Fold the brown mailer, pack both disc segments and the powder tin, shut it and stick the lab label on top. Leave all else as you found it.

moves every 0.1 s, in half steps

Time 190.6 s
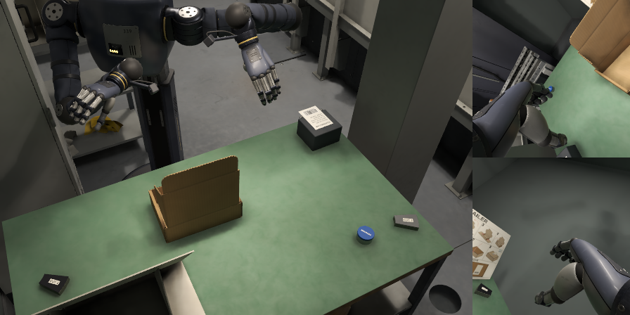C545 R398707481458559431486421440083t515498624i521595626m504596626r487597622l473594607e358746539 L516705516525597508469500595079t515500624i521407625m504406625r487406621l472405607e541689595

L502504490 B552502552
B549502549
B540502541
R500496508 B527501528
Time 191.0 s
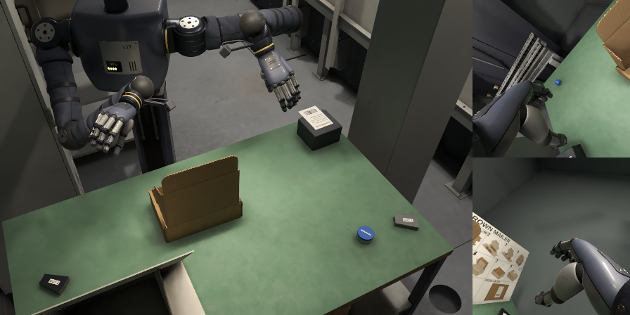C545 R417708458469560426496421438083t515498624i521595626m504596626r487597622l473594607e368746512 L529706510523597512456499590079t515500624i521407625m504406625r487406621l472405607e541689594

B512500510
L495496505
R494496509
L497498503
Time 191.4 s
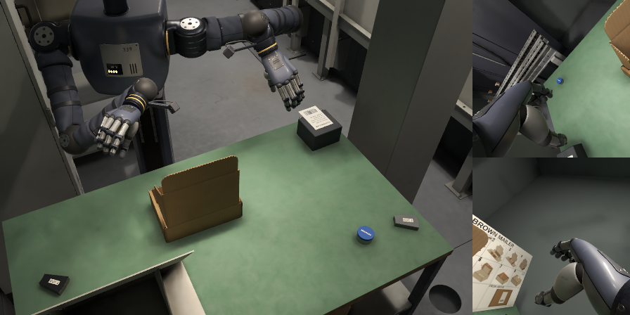C545 R419707457470559425497421439083t515498624i521595626m504596626r487597622l473594607e370746509 L530705511523597512454500589079t515500624i521407625m504406625r487406621l472405607e541689593

hold
hold
hold
hold
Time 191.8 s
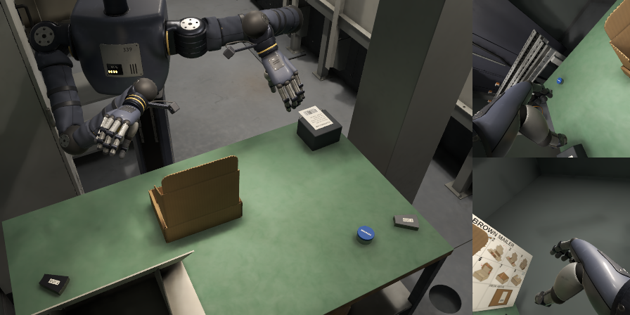C545 R420707456470560425497421438083t515498624i521595626m504596626r487597622l473594607e370746509 L530706510523597512454500589079t515500624i521407625m504406625r487406621l472405607e541689593

hold
hold
hold
R500508500e500506500 L500508500e500506500
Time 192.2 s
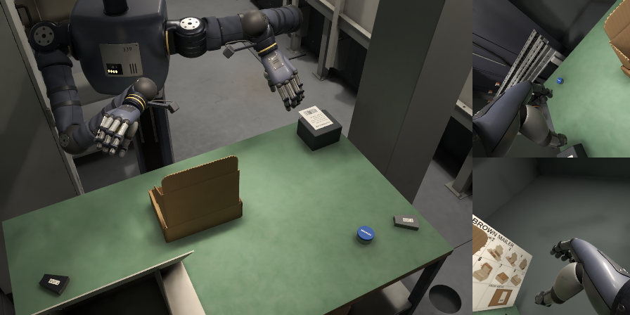C545 R420707457470560425497421439083t515498624i521595626m504596626r487597622l473594607e370746509 L530706510523597512454500589079t515500624i521407625m504406625r487406621l472405607e541689593

R500518500e500518500 L500518500e500518500
R500530500e500532500 L500530500e500532498
R500540500e500540502 L500540500e500538502
R500550500e497546503 L500550500e498538508
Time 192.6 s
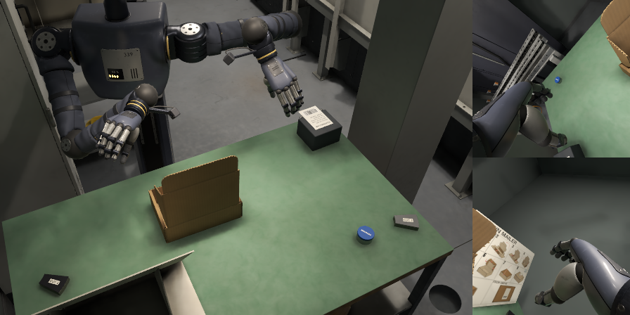C545 R420714457470560425497421439083t515498624i521595626m504596626r487597622l473594607e370752509 L530712511523597512454500589079t515500624i521407625m504406625r487406621l472405607e541695594

R500550500e495546503 L500550500e499540506
R498544500e498542501 L498542501e500540502
R498536500e500538498 L498534501e500538498
R498538500e500540500 L500538500e500540500
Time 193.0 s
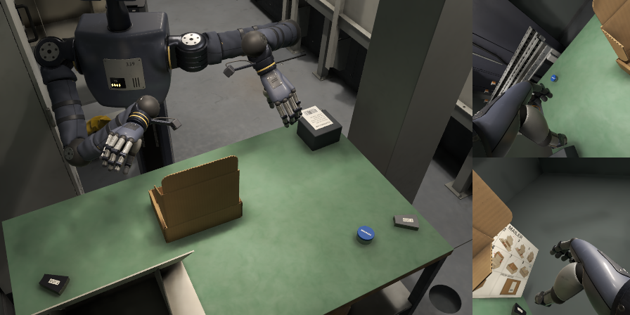C545 R419724457470559425497421439083t515498624i521595626m504596626r487597622l473594607e369762509 L530722511523597512454500589079t515500624i521407625m504406625r487406621l472405607e541704595

R500538500e502540500 L500538500e500540498
R500538500e502540500 L500538500e500540498
R500540502e500540500 L500542500e500540500
R500540502e500540500 L500540500e500540500
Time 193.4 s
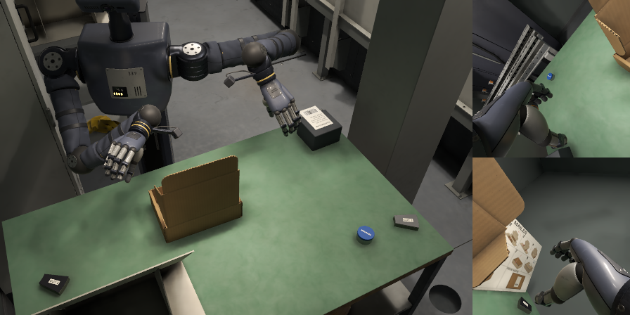C545 R420732456470559425497421439083t515498624i521595626m504596626r487597622l473594607e369771509 L530730511523597512454500589079t515500624i521407625m504406625r487406621l472405607e541713595

R500540500e500540500 L498538500e500540500
R500538500e500538500 L498538500e500540498
R500536500e500536498 L500536500e500538500
R500534500e500536498 L500534500e500540498
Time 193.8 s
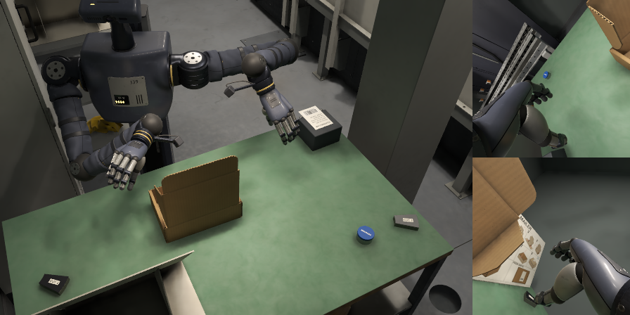C545 R420741457470559425497421439083t515498624i521595626m504596626r487597622l473594607e369779509 L530739510523597512454500589079t515500624i521407625m504406625r487406621l472405607e541721594

R498526500e503532497 L500526502e501540494
R500514500e503520497 L500514500e501526494
hold
hold
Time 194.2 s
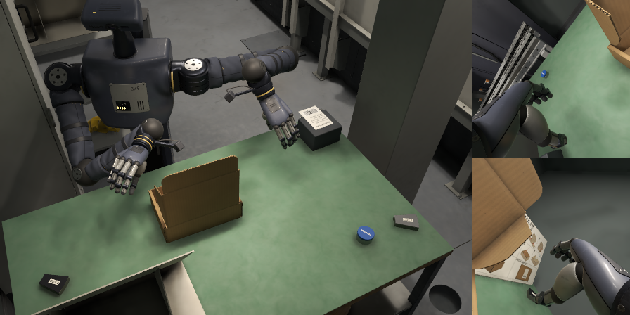C545 R420745456470559425497421439083t515498624i521595626m504596626r487597622l473594607e370784509 L530743510523597512454500589079t515500624i521407625m504406625r487406621l472405607e541727593

hold
hold
hold
Li500499500m500501500
Lt500503500i499496500m500514497r500508500l500501501
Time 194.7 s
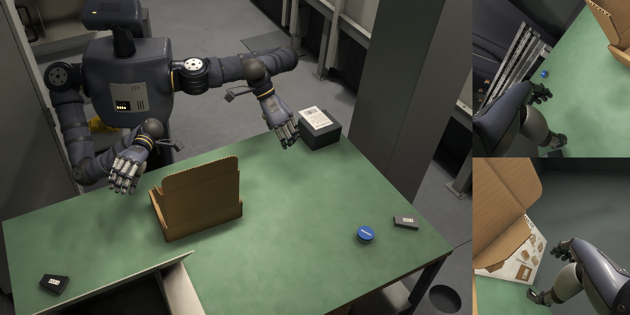C545 R420745457470559425497421439083t515498624i521595626m504596626r487597622l473594607e370784509 L530743510523597512454500589079t515500624i521406625m504406625r487406621l472405607e541727593

Lt500507500i497492500m501538481r501533491l501515504
Lt500510499i495490499m502545463r502551468l506546494
Lt500509499i495493499m502531457r502542451l507556468
Lm501514472r502519458l504537452
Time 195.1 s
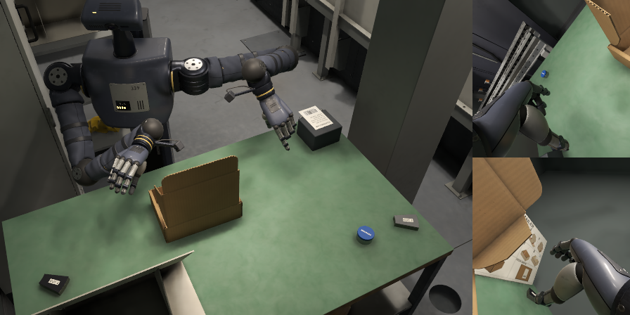C545 R420745457470559425497421439083t515498624i521595626m504596626r487597622l473594607e370784509 L530743510523597512454500589070t515508624i517396625m505449598r489450602l476438608e541727594

Li499499500r501504476l500510462
Lm500502494l500499484
Lr500501497l500499495
R498500500498502493500e499498498 L514506485500504498500t500492501i500509501r500500498l501500497
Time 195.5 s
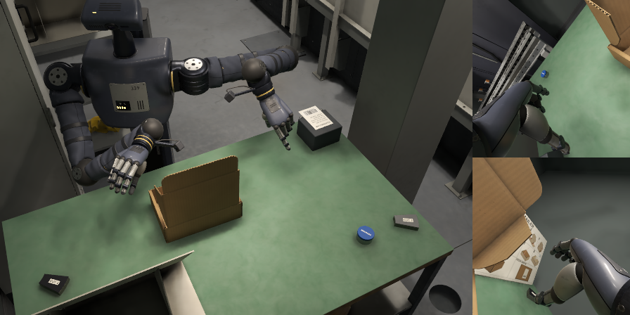C545 R420745457470559425497421439083t515498624i521595626m504596626r487597622l473594607e370784509 L530743510523597512454500589071t515512623i515395624m506457576r490460567l478461562e541727594

R498500501495504480500e494494492 L540516459501510496500t500489501
R498500500495504472500e493490488 L557524440501514494500t500492501i500509501
R498500500494506467500e493488488 L563526433502516492500t500494500i500505500
R496500501494506467500e493488488 L563526433500516492500t500495501i500507501m500500499l500500499
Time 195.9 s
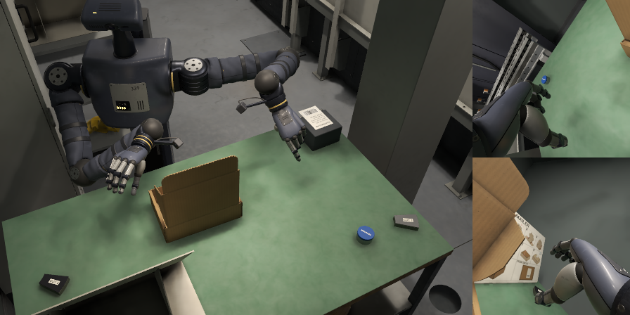C545 R420745457478561424482421442083t515498624i521595626m504596626r487597622l473594607e368782507 L540747501527596511461500592057t515502624i515405625m506457575r490460566l479461560e542727589

R496500501493506469500e493490488 L562524435500516492500t500484501i500517501m500500497r500500498l500500498
R498500501493506469500e494490490 L562524435501516490500t500499500i499500500m500499500r500500501l501500500
R498500500493506469500e494488490 L563526433501516490500i500495499m500500501r500500501
R498500500493506469500e494490492 L563526433500516492500i500491499r500500501l500500501
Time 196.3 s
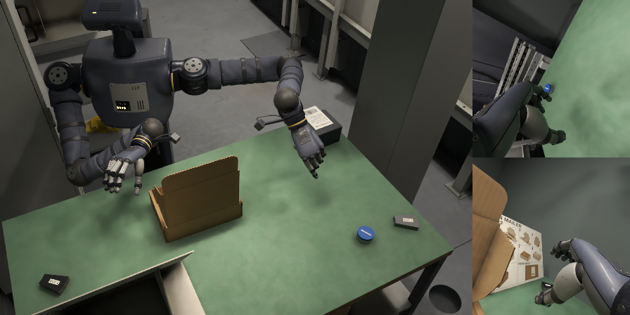C545 R419745457489561421461425447083t515498624i521595626m504596626r487597622l473594607e367779504 L554753486534594509473500596044t515494625i515414626m506456573r490460566l479461559e543729580

R496502501494506467500e499498498 L563524433500516492500
R496500501494506467500 L562524435498516491500
R498500501493504469500 L562524435498516491500
R500500502493504469500e507512512 L563524433500516492500
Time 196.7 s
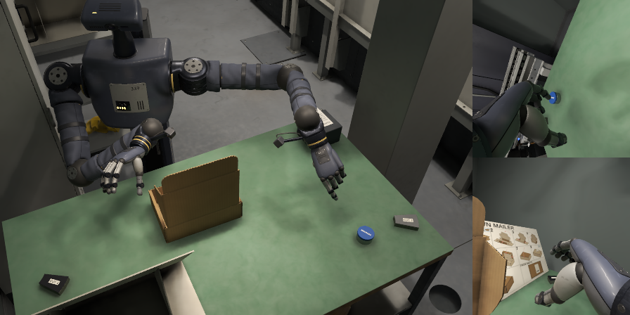C545 R419745457502557418439436454083t515498624i521595626m504596626r487597622l473594607e368781505 L569759470540591505486501599052t515499624i515408625m506457575r490460566l478461560e543731569

R498502501493506469500 L563526433500516492500
R496502499493506469500e508510510 L563526433501516490500
R498502500493506469500 L562524435501516490500
R498502501494506476500e506506508 L562522435500516492500
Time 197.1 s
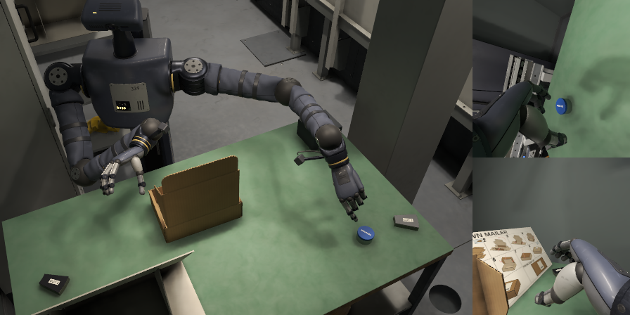C545 R419745457512551415423450460083t515498624i521595626m504596626r487597622l473594607e369783508 L584765455546589501498500600052t515499624i515408625m506457575r490460566l478461560e541735553

R498502501497502489500 L562522435500516492500
R498500500 L546518448498514491500
L521508474
L505498495
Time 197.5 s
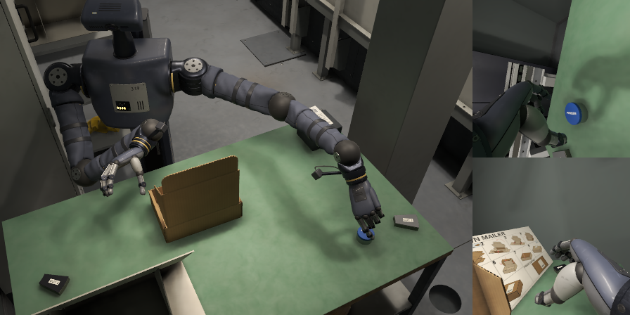C545 R419746456513549414421453461083t515498624i521595626m504596626r487597622l473594607e369783508 L593769444550587497507500600052t515499624i515408625m506457575r490460566l478461560e535736538

hold
L500500500500500500500
hold
hold
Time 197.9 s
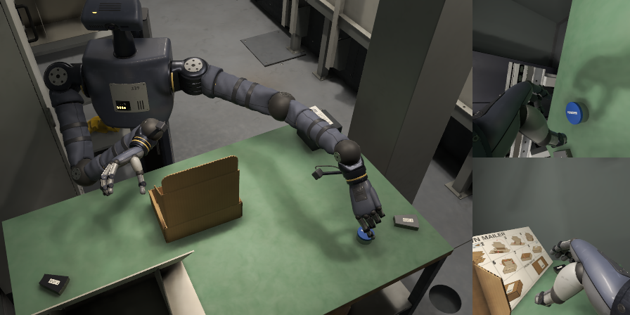C545 R419745457513549414421453461083t515498624i521595626m504596626r487597622l473594607e369783508 L594769444550587497507500600052t515499624i515408625m506457575r490460566l478461560e535736538

L497526503
L497552505
L497554503
L498544500
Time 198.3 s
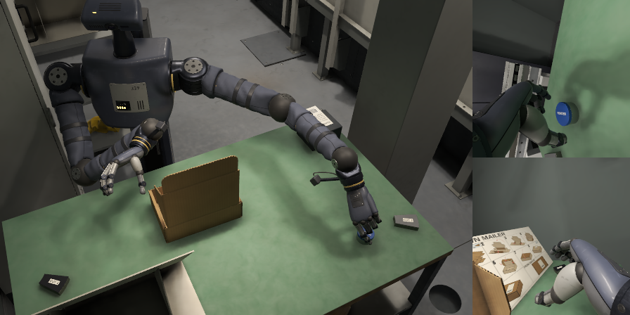C545 R419745457513549414421453461083t515498624i521595626m504596626r487597622l473594607e369783508 L593777445550587497507500600052t515499624i515408625m506457575r490460566l478461560e535740540

L500538500
L500532502
L500518502
L500506500
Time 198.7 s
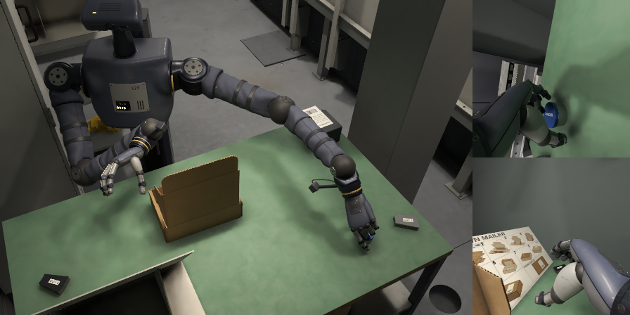C545 R419745457513549414421453461083t515498624i521595626m504596626r487597622l473594607e369783508 L593784445550587497507500600052t515499624i515408625m506457575r490460566l478461560e535742540

R500500500 L498500500
Lt500496500i500505500
Li500506500
Lt500496500i500506500
